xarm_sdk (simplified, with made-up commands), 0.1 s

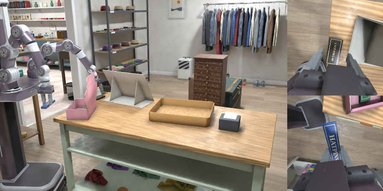R 318 -226 944, -1 1 -100, 100 -1 -1, 33. L 513 385 842, 14 24 -96, 88 -47 0, 78. Base. Camera 1098 -1895 1514, -8 95 -30, 100 7 -2
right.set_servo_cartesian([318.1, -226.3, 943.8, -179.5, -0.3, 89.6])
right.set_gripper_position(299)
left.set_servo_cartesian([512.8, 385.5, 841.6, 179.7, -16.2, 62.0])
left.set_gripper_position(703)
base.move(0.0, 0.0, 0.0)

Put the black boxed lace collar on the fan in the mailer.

right.set_servo_cartesian([317.8, -226.5, 944.1, -179.5, -0.3, 89.6])
right.set_gripper_position(0)
left.set_servo_cartesian([511.4, 386.0, 823.6, 179.8, -16.2, 61.5])
base.move(0.1, 0.0, 0.0)
